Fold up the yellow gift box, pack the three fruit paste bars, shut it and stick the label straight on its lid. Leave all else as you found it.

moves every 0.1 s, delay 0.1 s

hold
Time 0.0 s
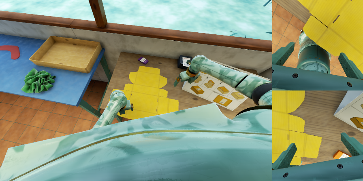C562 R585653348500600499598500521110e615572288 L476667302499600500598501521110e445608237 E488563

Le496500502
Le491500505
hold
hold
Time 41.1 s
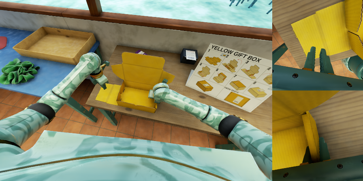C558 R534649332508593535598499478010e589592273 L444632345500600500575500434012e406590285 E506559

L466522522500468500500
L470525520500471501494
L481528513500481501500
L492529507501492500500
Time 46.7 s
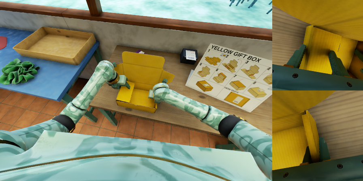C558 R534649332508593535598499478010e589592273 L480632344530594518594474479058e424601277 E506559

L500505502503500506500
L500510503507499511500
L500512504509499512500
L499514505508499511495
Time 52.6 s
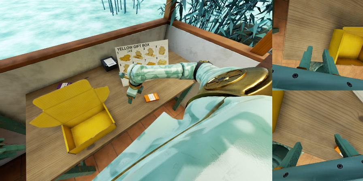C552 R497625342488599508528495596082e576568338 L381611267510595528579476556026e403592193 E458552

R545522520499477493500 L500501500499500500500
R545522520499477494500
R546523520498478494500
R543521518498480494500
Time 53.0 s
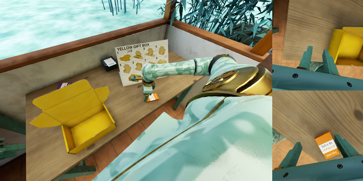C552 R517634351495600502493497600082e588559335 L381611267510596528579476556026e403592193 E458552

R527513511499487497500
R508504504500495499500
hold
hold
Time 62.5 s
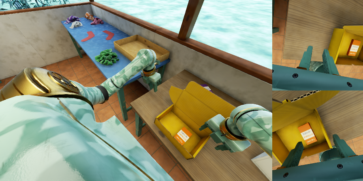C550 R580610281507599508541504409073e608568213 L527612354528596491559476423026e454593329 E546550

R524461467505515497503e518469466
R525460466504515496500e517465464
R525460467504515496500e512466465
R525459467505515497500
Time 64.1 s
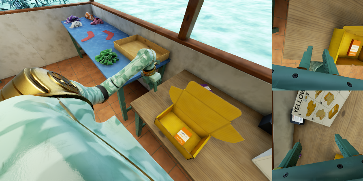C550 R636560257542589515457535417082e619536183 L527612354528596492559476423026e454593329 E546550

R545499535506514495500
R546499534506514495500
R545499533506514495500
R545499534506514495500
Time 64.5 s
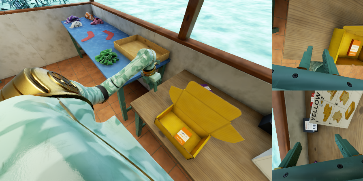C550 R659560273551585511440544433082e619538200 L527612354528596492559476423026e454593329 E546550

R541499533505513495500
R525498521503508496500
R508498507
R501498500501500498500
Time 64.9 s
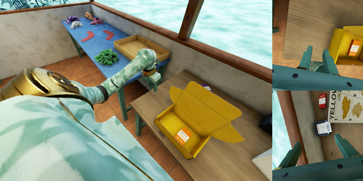C550 R675560285556582505431550448082e614535219 L527612353528596491559476423026e454593328 E546550

hold
R499501501 L500500500e497497502
R499507501e499516504 L500506500e479482522
R500515500e498534509 L500514499e467470538
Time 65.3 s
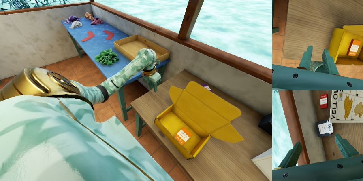C550 R676560286558581506432552448082e614535220 L527612354528596491559476423026e454593329 E546550

R500523501e497544512 L498522500499500500500e470471537
R501523501e496545514 L498523501e479478529
R500520499e494544517 L498520500e486485522
R499512499e491540521 L498513499e491488518
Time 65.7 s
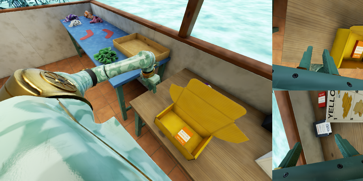C550 R674561284558582506432552448082e611546222 L525614352527596491559476422026e440575342 E546550

R499503499e488526521 Le495487512
Re490512513 L499499500
R499498498
R499500498
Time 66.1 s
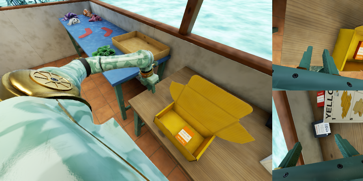C550 R673559283558581507432552448082e606552229 L524612351528596491558476422026e437565346 E546550

hold
R500500498499497500500 L499499501500500500515
R499500488495483499500 L496491504
R499500477491470497500 L494483507500500500540
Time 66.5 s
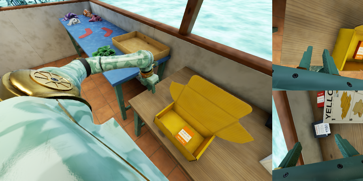C550 R673560282558581507433552447082e606553228 L524612351528596491558476422028e436565346 E546550

R499501473490465496500 L494480508
R498502473489463497500 L495482508500500500514
R498501473489463497500e510508459 L496490505
R497501473489463497500
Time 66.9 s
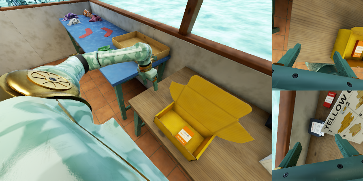C550 R672560272554581523471544415082e610561214 L521604354528596491558476422082e435561347 E546550

R497502472489463497500
R497502472489463497500
R497501472489463497500
R496502471489464497500
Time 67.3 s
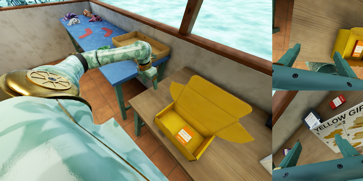C550 R671561260542583536524528407082e613562198 L521604355528596491558475423082e434560347 E546550

R496502471489464497500e503495481
R496502471490464497500e503493485
R496502470489464497500e503490486
R496502470489464497500e504484482
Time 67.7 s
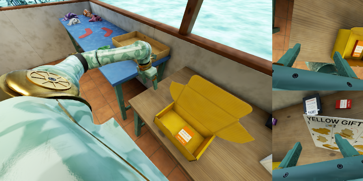C550 R669562248524588541571513431082e614560189 L521604355528596491558476423082e434560347 E546550

R497502470489464497500e505478476
R497501471490467497500e504478477
R498501482494481498500e502487487
hold
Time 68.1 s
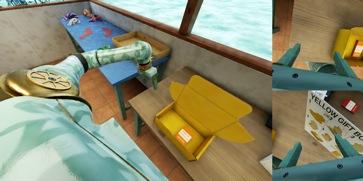C550 R668563235508593535597501476082e616552180 L521604355528596491558476423082e434561347 E546550

hold
hold
R500499500500500500500
hold
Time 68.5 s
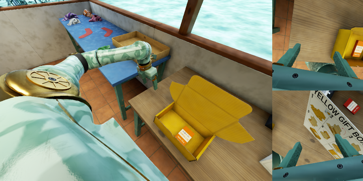C550 R668563233506594533598500481082e616551179 L521604355528596491558476423082e434561347 E546550

L500499500
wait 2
L499499499
E490500
E466501
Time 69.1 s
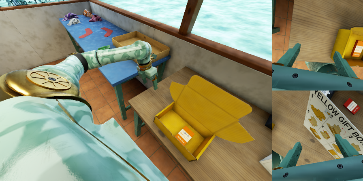C550 R668563234506594533598500481082e616551179 L521604355528596491558476423082e434560347 E546550

E433503
E402504
E382505
E377505
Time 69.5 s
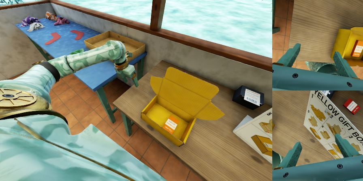C551 R661563283496594534599500510082e627551216 L485603356530596500578476443082e404560324 E529551

E388505
E414504
hold
hold
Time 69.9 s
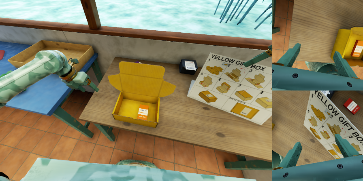C552 R623563350482594529585500553082e622551275 L433603337527596513596476484082e375560273 E503552

hold
hold
hold
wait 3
B500497502
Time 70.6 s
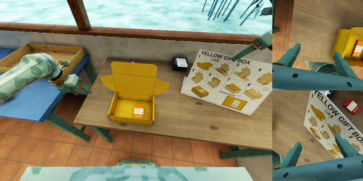C552 R617563356480594528582500557082e620551280 L428603334526596514596476488082e373560267 E500552

B499492505
L501499500 B498487509
B497482512
B497477514
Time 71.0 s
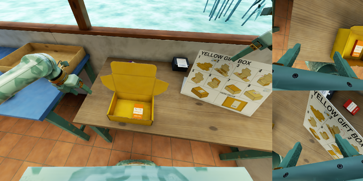C552 R617562356481594528582500557082e621551280 L428603334526596514596475488082e373560267 E500552

B497472517
B497468520
B496464523
B495460526
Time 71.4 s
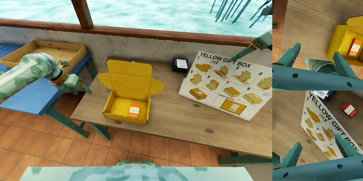C552 R617563356481594528582500557082e620551280 L428603334526596514596476488082e373560267 E500552

B495457528
B495454529
B495451531
B495448533
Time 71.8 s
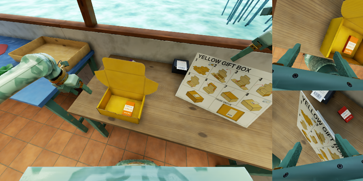C552 R617562356481594528582500557082e620551281 L428603334526596514596475488082e373560267 E500552

B495447534
B495446535
B495445535
B494443536
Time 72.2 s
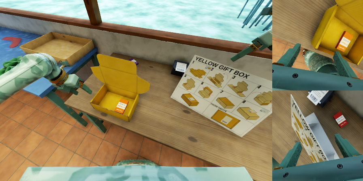C552 R617563356480594528582500557082e620551281 L428603334526596514596476488082e373560267 E500552

B494444536
B494444536
B495444535
B495446534
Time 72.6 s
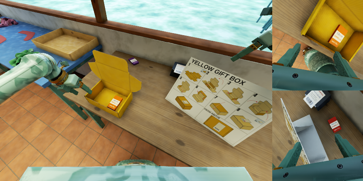C552 R617562356481594528582500557082e620551281 L428603334526596514596476488082e373560267 E500552

B495448534
B495450532
B495452530
B495455529
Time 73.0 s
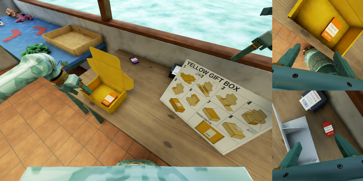C552 R617563356480594528582500557082e620551281 L428603334526596514596476488082e373560267 E500552

B495459527
B496462524
B496467521
B496471519
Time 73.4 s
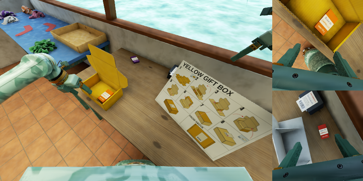C552 R617563356480594528582500557082e620551281 L428603334526596514596476488082e373560267 E500552

B497475516
R499499499 B498480513
B498485510
B499490506
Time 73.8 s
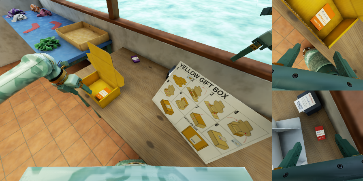C552 R617563356480594528582500557082e620551281 L428603334526596514596476488082e373560267 E500552

B499495503
hold
hold
hold
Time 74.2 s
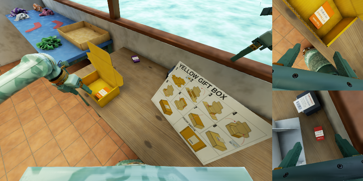C552 R617563356480594528582500557082e620551280 L428603334526596514596476488082e373560267 E500552

hold
hold
Re504495497
Re509488492
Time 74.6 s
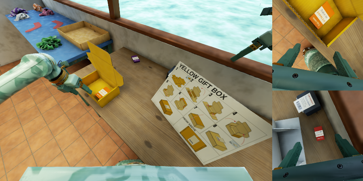C552 R617563356480594528582500557082e620551280 L428603334526596514596476488082e373560267 E500552

Re512483489
Re511483489
Re510482490
Re509481490
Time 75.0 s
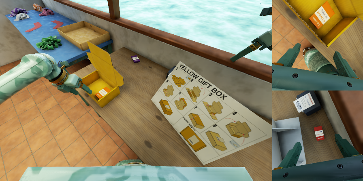C552 R617563356481594528582500557082e624545276 L428603334526596514596476488082e373560267 E500552

Re507483492
Re506483492
R500499500e505481493
Re504481493
